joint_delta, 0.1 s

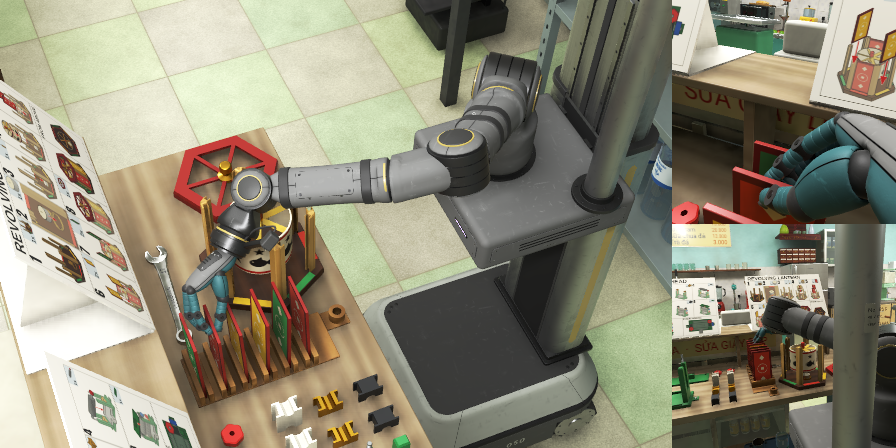R joints -51 74 -75 80 129 61 -34, 654 205 146, 8 64 -76, 100 -1 9, 2, tips 13 33 105, 18 47 105, 4 47 106. Torso joints 537. Base. Camera 826 1087 1507, -24 -57 -78, -93 37 1

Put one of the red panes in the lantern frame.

R500500500500500500500498t501507498i500496499m500496498 B500500500
